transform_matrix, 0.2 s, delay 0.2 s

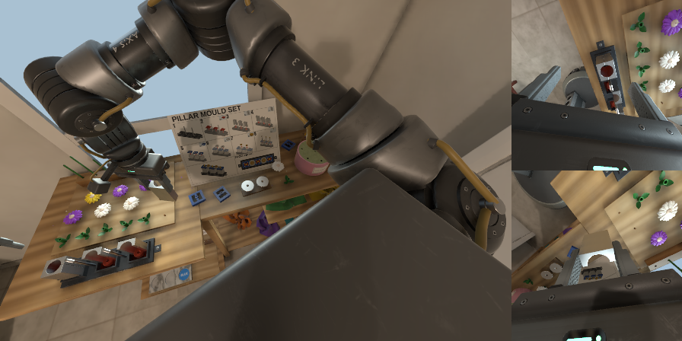R 471 51 233, -1 0 -100, 65 76 0, 50. L 481 441 202, 0 0 -100, 68 -74 0, 110. Base. Head -34 54. Camera 112 -40 650, 49 -33 -81, -56 -83 0
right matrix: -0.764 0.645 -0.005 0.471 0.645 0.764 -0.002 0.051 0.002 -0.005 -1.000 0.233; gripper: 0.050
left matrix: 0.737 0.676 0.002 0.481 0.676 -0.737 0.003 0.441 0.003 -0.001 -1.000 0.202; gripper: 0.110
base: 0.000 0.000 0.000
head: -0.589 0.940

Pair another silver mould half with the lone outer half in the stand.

right matrix: -0.769 0.639 0.000 0.470 0.639 0.769 0.004 0.051 0.003 0.003 -1.000 0.234; gripper: 0.035
left matrix: 0.737 0.676 0.003 0.480 0.676 -0.737 0.003 0.442 0.004 0.000 -1.000 0.203
base: 0.000 0.000 0.221
